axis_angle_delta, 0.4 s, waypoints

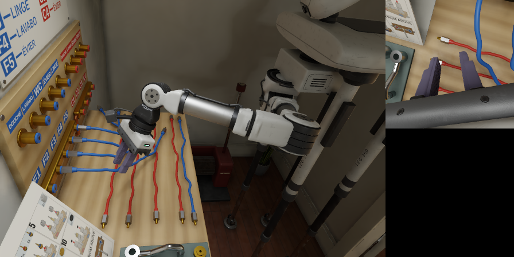R 800 250 194, 42 22 -88, 45 -89 -1, 29. Camera 737 754 709, -19 -78 -60, -98 15 12

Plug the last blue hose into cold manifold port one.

position: -12.0 1.5 -2.6; rotation: -0.01 0.02 1.00 27.2
